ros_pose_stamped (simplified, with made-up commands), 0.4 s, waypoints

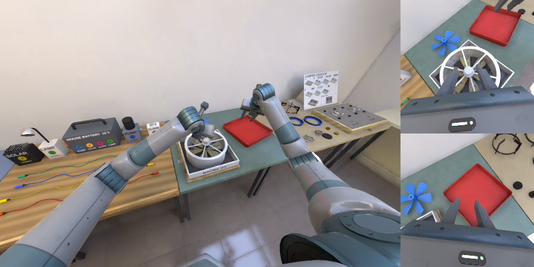R 700 -520 144, 48 -21 -85, -59 -80 -14, 46. L 622 -218 152, 48 -40 -78, -64 -77 0, 56. Camera 136 -30 611, 72 -24 -65, -32 -95 0
right_pose: {position: {x: 0.6996, y: -0.5199, z: 0.1441}, orientation: {x: 0.907, y: -0.319, z: 0.274, w: 0.021}}
right_gripper: {position: 0.0460}
left_pose: {position: {x: 0.6219, y: -0.2184, z: 0.1515}, orientation: {x: 0.888, y: -0.321, z: 0.311, w: 0.111}}
left_gripper: {position: 0.0564}

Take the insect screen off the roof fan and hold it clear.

right_pose: {position: {x: 0.6999, y: -0.5196, z: 0.1446}, orientation: {x: 0.907, y: -0.319, z: 0.274, w: 0.021}}
left_pose: {position: {x: 0.6302, y: -0.2264, z: 0.1087}, orientation: {x: 0.888, y: -0.321, z: 0.311, w: 0.111}}
